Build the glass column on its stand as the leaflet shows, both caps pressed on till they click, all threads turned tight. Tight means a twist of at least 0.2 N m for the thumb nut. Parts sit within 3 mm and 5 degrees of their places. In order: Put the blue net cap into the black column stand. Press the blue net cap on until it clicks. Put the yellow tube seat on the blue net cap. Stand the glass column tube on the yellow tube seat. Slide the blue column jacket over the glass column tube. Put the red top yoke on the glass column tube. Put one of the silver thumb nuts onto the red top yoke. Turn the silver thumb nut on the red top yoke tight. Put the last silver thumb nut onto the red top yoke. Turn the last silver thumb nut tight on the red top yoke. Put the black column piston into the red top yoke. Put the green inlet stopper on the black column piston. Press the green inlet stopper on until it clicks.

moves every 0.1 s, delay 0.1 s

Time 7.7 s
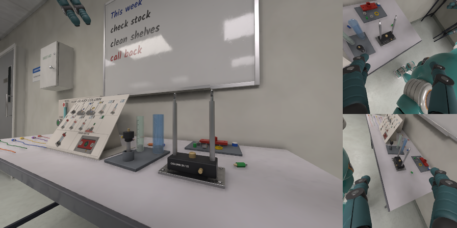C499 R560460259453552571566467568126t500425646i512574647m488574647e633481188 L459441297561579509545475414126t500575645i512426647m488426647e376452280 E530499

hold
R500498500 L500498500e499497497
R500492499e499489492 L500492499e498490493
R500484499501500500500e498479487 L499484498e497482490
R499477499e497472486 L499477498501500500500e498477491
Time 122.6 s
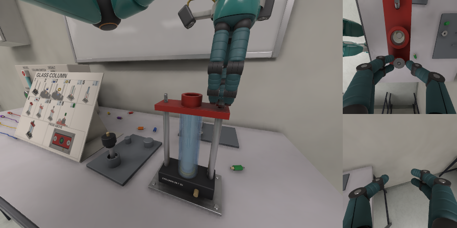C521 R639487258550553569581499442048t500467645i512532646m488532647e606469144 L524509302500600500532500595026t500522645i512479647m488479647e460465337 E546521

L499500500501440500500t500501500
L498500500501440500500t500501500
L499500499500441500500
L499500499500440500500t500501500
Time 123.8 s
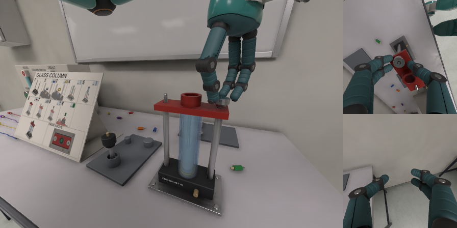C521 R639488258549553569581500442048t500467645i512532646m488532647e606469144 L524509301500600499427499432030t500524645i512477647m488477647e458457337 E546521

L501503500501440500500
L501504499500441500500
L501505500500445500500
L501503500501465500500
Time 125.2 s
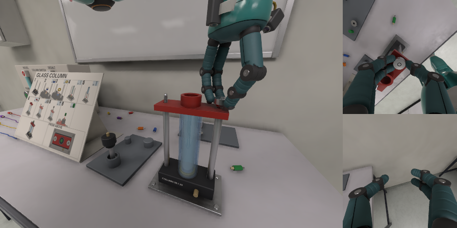C521 R639488258550553569581500442048t500467645i512532646m488532647e606469144 L524511301500600500526500403019t500519646i512483647m488484647e458455336 E546521

Lt500499500i500502500m500501500
Lt500493498i500506498m500505498
Lt500488495i500511496m500509496
hold
Li500511497m500509497
Lt500489496i500510497
L500500500500504500500
L500500500500524500500
L499500500499546500500e499502501
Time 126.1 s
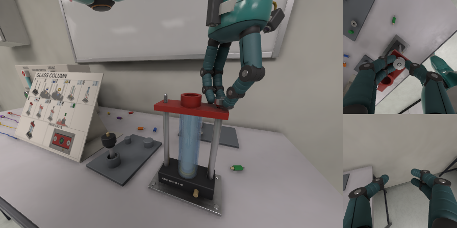C521 R639488258550553569581500442048t500467645i512532646m488532647e606469144 L524511301500600500520500402016t500518645i512484647m488485646e458456337 E546521

L499500500499558500500
L499500500499559500500
L499500500500560500500
L499501500500560500500
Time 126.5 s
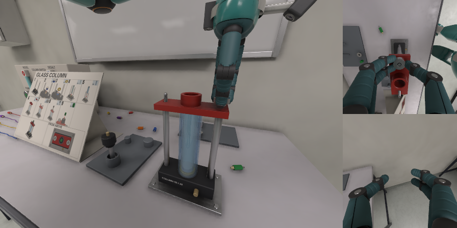C521 R639487258550553569581500442048t500467645i512532646m488532647e606469144 L524510301500600499441499419016t500518645i512484647m488485647e458458337 E546521

L499500500499560500500e499503500
L499500501499560500500t500488495i500511496
L499500501499560500500t500487495i500512496m500511496
L500500501500560500500t500488496i500511496m500510497
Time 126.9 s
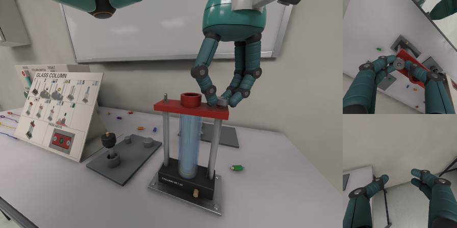C521 R639487258550553569581499442048t500467645i512532646m488532647e606469144 L524511301500600499400500495016t500517645i512484647m488485647e458460337 E546521

L500500501500559500500
L500500501500560500500t500489496i500510496m500509497e501503500
L500500501500560500500
L500500501500560500500
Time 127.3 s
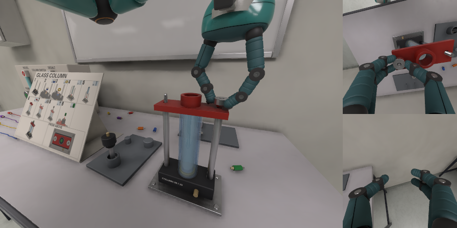C521 R639488258550553569581500442048t500467645i512532646m488532647e606469144 L524511301500600500433500574016t500517645i512484647m488485647e458462337 E546521

L500501501500560501500
L501500501500560501500t500488495i500511496
L501500500499560500500t500487495i500512496m500511496e501502500
L501500500499559500500t500488495i500511496m500510496
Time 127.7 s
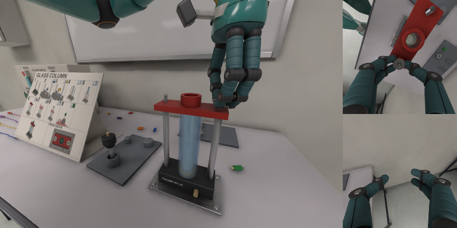C521 R639488258550553569581500442048t500467645i512532646m488532647e606469144 L524511302500600500514500599016t500517645i512484647m488485647e459464337 E546521

L500500500500559500500t500489496m500509497
L500500500500556500500
L500500500500536500500m500510496
L500500501500513500500m500509497
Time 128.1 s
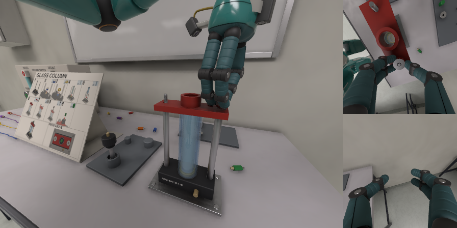C521 R639488258549553569581500442048t500467645i512532646m488532647e606469144 L524511301500600500578501563016t500517645i512484647m488485647e460466337 E546521

hold
Lt500488495m500510496
Lt500490496i500509497m500508497
L500499501t500497499i500503499m500503499
L500497501500496500500t500501500i500499500m500499500
L500496501500475500500t500502500i500498500m500498500
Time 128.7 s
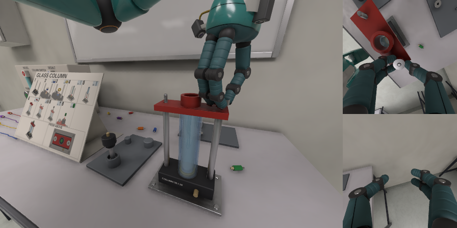C521 R639488258549553569581500442048t500467645i512532646m488532647e606469144 L524511301500600500585501553016t500518645i512484647m488484647e460466337 E546521

L500496501501453500500t500503500i500497500m500497500
L499496500501443500500t500504500i500496500m500497500e498491500
L499497500500441500500t500506500i500494499m500494499e497490500
L499499500500440500500t500503500
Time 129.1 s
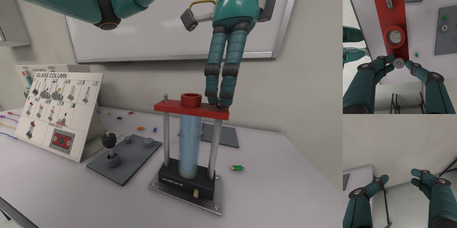C521 R639488258550553569581499442048t500467645i512532646m488532647e606469144 L524509302500600500543500590024t500521646i512481647m488480647e460464337 E546521

L499500500501440500500t500502500i500497500m500497500
L499500500501440500500i500499500m500499500
L500500499500440500500
L500500499500441500500
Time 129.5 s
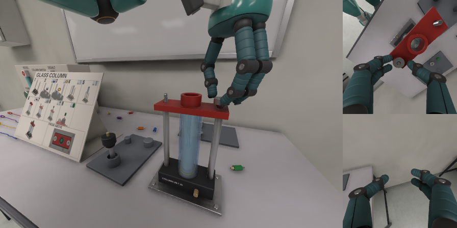C521 R639487258550553569581500442048t500467645i512532646m488532647e606469144 L524509302500600500457500590032t500525646i512476647m488476647e459461337 E546521

L499500499501440500500e498492499
L499500499501440500500
L500500499500440500500
L500501499500440500500
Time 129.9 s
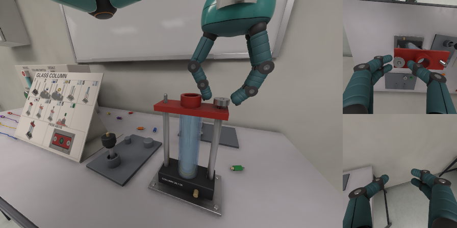C521 R639488258550553569581499442048t500467645i512532646m488532647e606469144 L523509301500600500401500513031t500524645i512476647m488476647e458459337 E546521

L500499500501440500500
L500499499501440500500e499491499
L500500499500441500500
L501502499500441500500
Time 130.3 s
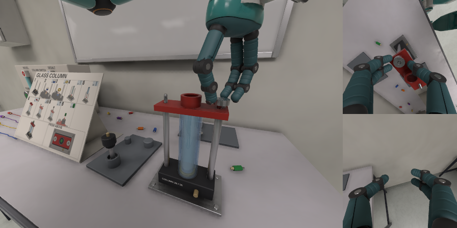C521 R639488258549553569581500442048t500467645i512532646m488532647e606469144 L524509301500600500420499440031t500525646i512476647m488476647e458457337 E546521

L501504500501440500500
L501505500501440500500
L501504500501444500500e500494499
L501502500500465500500
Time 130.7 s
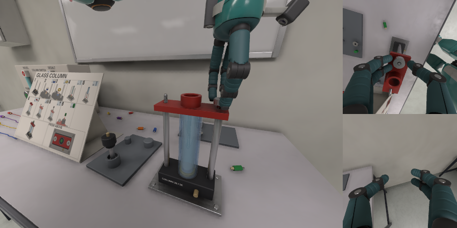C521 R639488258549553569581500442048t500467645i512532646m488532647e606469144 L524511301500600500505500400031t500525646i512476647m488476647e458454336 E546521

L500501500500487500500
hold
hold
Lt500496500i500504500m500504500
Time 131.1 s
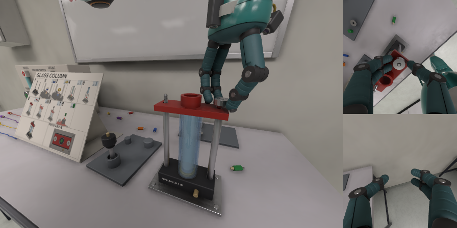C521 R639488258550553569581499442048t500467645i512532646m488532647e606469144 L524511301500600500526500404031t500524646i512476647m488476647e458454336 E546521

L500499500t500495500i500505500m500505500
Lt500495500i500505500m500505500
Lt500495500i500505500m500505500
Lt500495500i500505500m500505500
Lt500500499i500505500m500505500
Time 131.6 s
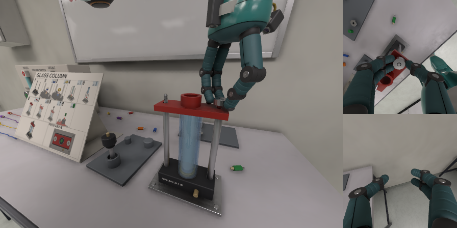C521 R639488258550553569581500442048t500467645i512532646m488532647e606469144 L524511301500600500526500403021t500519646i512482647m488481647e458454336 E546521

Lt500496499i500502499m500502499
Lt500490496i500506497m500507497
Lt500483494i500510496m500510496
Lt500482493i500512496m500512496
Lm500512496
Li500512496
